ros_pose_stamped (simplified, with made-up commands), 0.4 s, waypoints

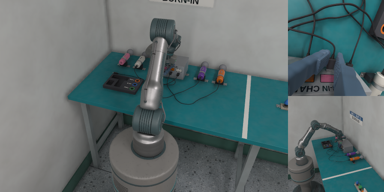R 504 346 832, -13 23 -97, -41 88 26, 15. Base. Camera -568 -590 1724, 55 57 -61, 71 -70 -1
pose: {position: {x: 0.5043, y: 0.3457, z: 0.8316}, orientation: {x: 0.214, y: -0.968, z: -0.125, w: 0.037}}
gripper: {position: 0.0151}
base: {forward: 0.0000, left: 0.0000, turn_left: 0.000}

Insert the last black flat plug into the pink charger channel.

pose: {position: {x: 0.5173, y: 0.3518, z: 0.8317}, orientation: {x: 0.215, y: -0.968, z: -0.125, w: 0.035}}
gripper: {position: 0.0003}
